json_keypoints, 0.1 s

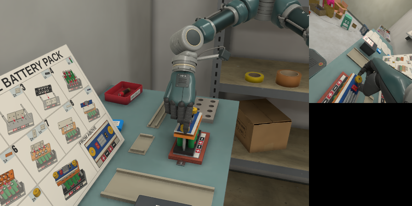R 449 -40 102, -1 -1 -100, -16 99 -1, 7, tips 5 31 123, 17 62 126, 6 44 63, -10 41 57, -22 41 52. Base. Camera 290 666 517, 30 -85 -44, -94 -33 0
{"arm": {"points": [450.1, -38.9, 221.5, 451.5, -53.9, 101.7, 447.2, -27.0, 101.4], "thumb": [5.2, 30.9, 122.8], "index": [16.9, 61.8, 125.6], "middle": [6.4, 44.5, 63.5], "ring": [-10.1, 41.1, 56.9], "little": [-21.5, 41.0, 51.6]}, "base": [0.0, 0.0, 0.000]}

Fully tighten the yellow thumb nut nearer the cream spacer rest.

{"arm": {"points": [449.6, -41.6, 222.1, 447.2, -51.8, 102.1, 451.9, -32.4, 102.0], "thumb": [22.2, 46.9, 118.8], "index": [18.1, 44.9, 119.5], "middle": [6.4, 44.6, 62.7], "ring": [-10.1, 43.1, 55.9], "little": [-21.5, 42.0, 50.6]}}
